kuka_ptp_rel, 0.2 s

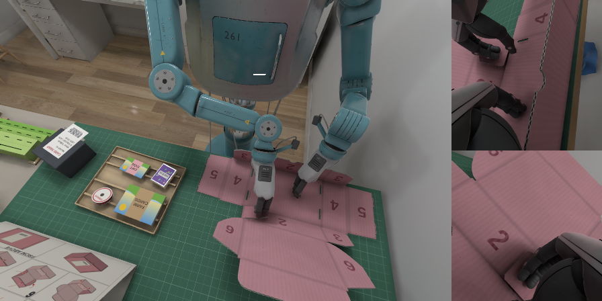R joints 57 -6 -87 74 6 -79 84, 486 105 36, 16 0 -99, 99 4 16, 28, tips 15 25 124, 21 68 125, 4 68 125. L joints 9 27 -13 118 27 -89 -20, 393 252 31, -8 30 -95, -74 62 26, 96, tips 16 7 124, 21 -106 124, 4 -107 125. Torso joints 378. Base. Camera 688 26 630, -51 -7 -86, -16 99 1

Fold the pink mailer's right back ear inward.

R: PTP_REL {A1 1.98, A2 2.46, A3 1.53, A4 3.86, A5 4.44, A6 -2.11, A7 -2.08}
R: GRIP(28.2)
L: PTP_REL {A1 0.01, A2 -0.03, A3 -0.05, A4 -0.06, A5 -0.05, A6 0.02, A7 0.01}
L: SET_thumb({thumb_x 0.0, thumb_y 1.0, thumb_z -0.9})
